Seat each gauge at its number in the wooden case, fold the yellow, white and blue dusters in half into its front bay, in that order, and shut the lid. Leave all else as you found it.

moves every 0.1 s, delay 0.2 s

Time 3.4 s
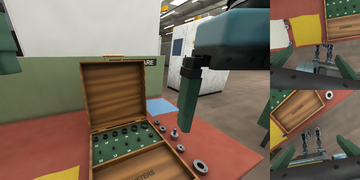C520 R535525278500600500600500501110e605501266 L445506283499600500600501501110e397486235 E500520

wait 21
R500501500 L500501500
Re501498500 Le498498500
Re502496500 Le497495499
Re503494500 Le496492499
R500501500e504492500 Le495490499
Re504490500 L500501501e494488498
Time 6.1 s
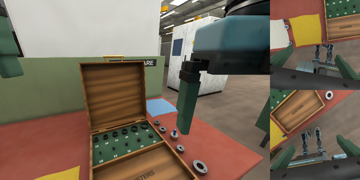C520 R535527279500600500600500501110e606501267 L445508283499600500600501501110e396486235 E500520

Re505489500 Le494487498
R500501501e505488499 Le494485498
Re505487499 L500501500e494484498
R500501500e504486499 Le494484498
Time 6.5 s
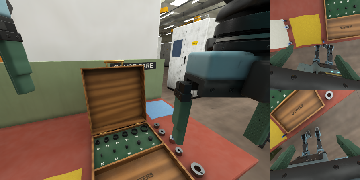C520 R535535281500600500600500501110e607504269 L445516286499600500600501501110e393488236 E500520

Re504486498 Le495484498
Re503486498 Le496484498
R500500500e503487498 L500500500e497485498
Re502489498 Le498487498
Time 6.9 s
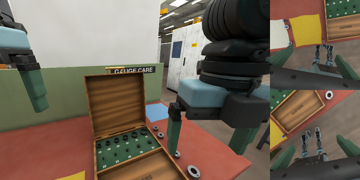C520 R535545285500600500600500501110e609508272 L445527290499600500600501501110e391491239 E500520

R500499500e501491498 Le499489498
Re501493498 L500499500
L500498499
hold
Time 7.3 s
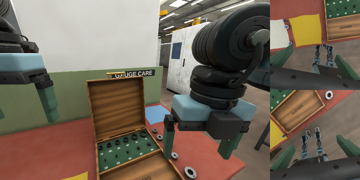C520 R535552289500600500600500501110e610511275 L445534293499600500600501501110e390493242 E500520

hold
hold
L500499500
hold
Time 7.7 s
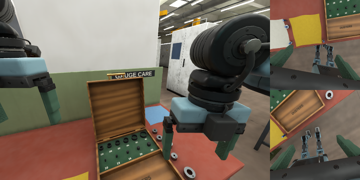C520 R535553289500600500600500501110e610512275 L445534294499600500600501501110e390493242 E500520

E505504
E526517
E558538
E591560
E614576
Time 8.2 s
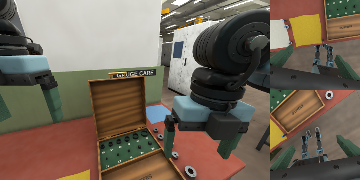C521 R537552288500600500600500498110e611511272 L447534295499600500600501498110e391493245 E502521

E620580
E609573
E582554
hold
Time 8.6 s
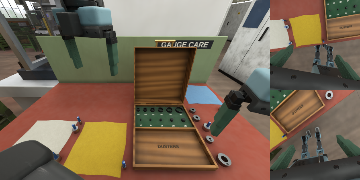C540 R563545267500600500587500450110e620504217 L487526317500600500587501450110e414486300 E530540

hold
hold
hold
hold
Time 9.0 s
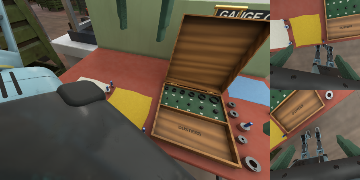C548 R569542255500600500574500433110e614501193 L506523320500600500574501432110e431483319 E543548

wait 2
B500499501
B502496505
B504491511
B507485518
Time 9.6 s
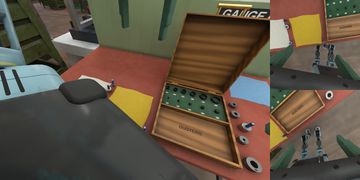C548 R569542254500600500573500432110e614501193 L507523320500600500573500432110e432483320 E543549

B509479524
B511474529
B513471533
B515469537
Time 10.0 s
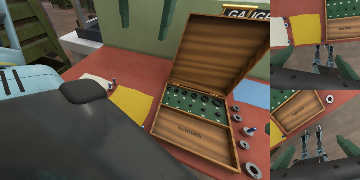C548 R569542254500600500573500432110e614501193 L507523320500600500573500432110e432483320 E543549

B516467539
B516465541
B516465541
B516466540
